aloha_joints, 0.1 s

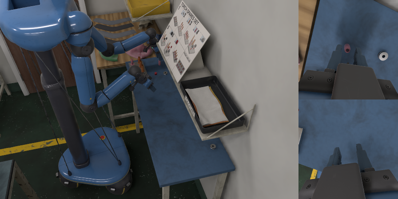R joints -12 -12 126 4 -82 -6, 449 -120 85, 49 18 -85, 33 -94 -1, 39. L joints -1 24 82 -1 -90 3, 639 211 69, 28 1 -96, 5 -100 0, 32. Torso joints 702. Base. Camera 18 -1366 1196, 23 70 -68, 94 -35 -4
[-0.015, 0.421, 1.433, -0.015, -1.574, 0.061, 0.34, -0.214, -0.214, 2.192, 0.070, -1.432, -0.111, 0.41, 0.702, 0.000, 0.000, 0.000]

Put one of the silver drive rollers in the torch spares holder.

[-0.015, 0.419, 1.425, -0.016, -1.564, 0.061, 0.34, -0.087, -0.219, 2.192, 0.089, -1.434, -0.158, 0.45, 0.702, 0.000, 0.000, 0.000]
